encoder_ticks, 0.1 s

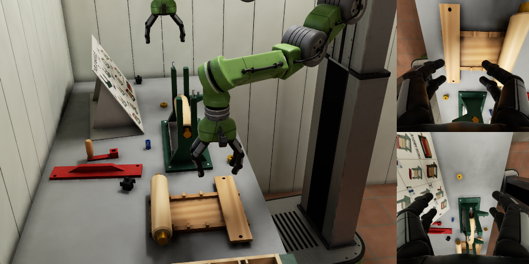R joints 12 -14 84 41 124 142 -60, 501 -283 295, 0 0 -100, -99 13 0, 112, tips 18 -64 147, 18 64 147, -18 64 147, -18 -64 147. L joints 25 -1 47 49 140 118 -72, 489 386 147, -1 -1 -100, 99 -13 -1, 70, tips 18 43 147, 18 -43 147, -18 -43 147, -18 43 147. Torso joints 838. Base. Camera 747 1269 763, -20 -85 -49, -97 24 -1
2179,1884,3004,2510,3463,3666,1367,112,18,-64,147,18,64,147,-18,64,147,-18,-64,147,2332,2041,2584,2605,3644,3396,1226,70,18,43,147,18,-43,147,-18,-43,147,-18,43,147,838,0,0,2048

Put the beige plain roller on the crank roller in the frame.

2179,1884,3004,2509,3463,3666,1367,112,18,-64,147,18,64,147,-18,63,147,-18,-64,147,2370,2096,2513,2571,3686,3311,1235,70,18,44,146,18,-43,147,-18,-43,146,-18,44,147,838,0,0,2048
